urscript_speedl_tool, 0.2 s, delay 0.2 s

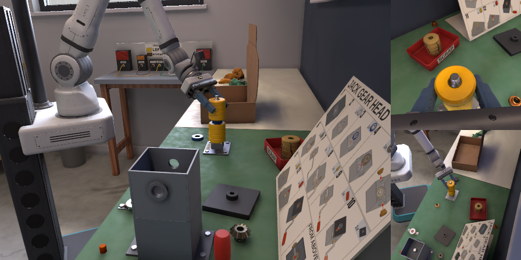R 60 276 967, 58 59 -56, -69 0 -73, 53. Camera 421, -1 34 94, 100 4 0

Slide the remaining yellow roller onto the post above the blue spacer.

speedl(in_tool([0.003, 0.000, -0.002, 0.01, 0.00, 0.01]), a=5)
rq_move(97)
